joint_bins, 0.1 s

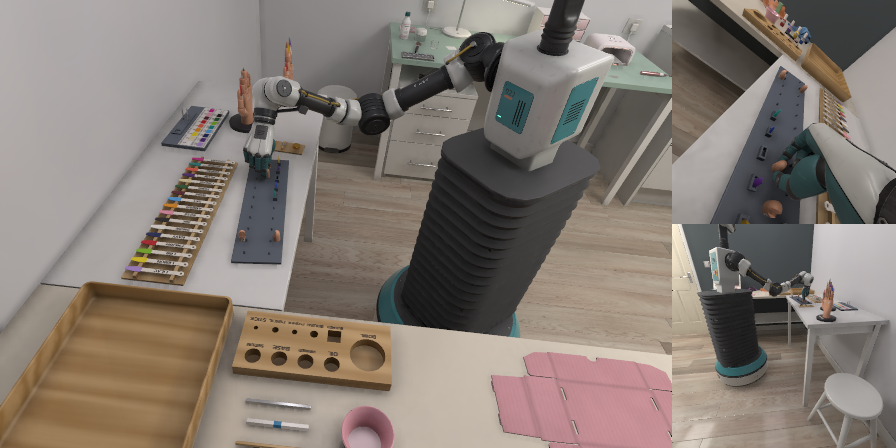R joints 48 29 72 55 -93 -52, 596 -368 805, 0 0 -100, 64 77 0, 2, tips 15 35 124, 16 61 125, 6 43 73, -10 40 65, -21 39 59. Torso joints 247. Base. Camera 1004 558 1516, -44 -60 -66, -85 53 8

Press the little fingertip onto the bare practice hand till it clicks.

126 129 134 127 129 138 0 128 128 128 128 128 128 128 128 127 128 128 127 128 128 128 128 128 128 128
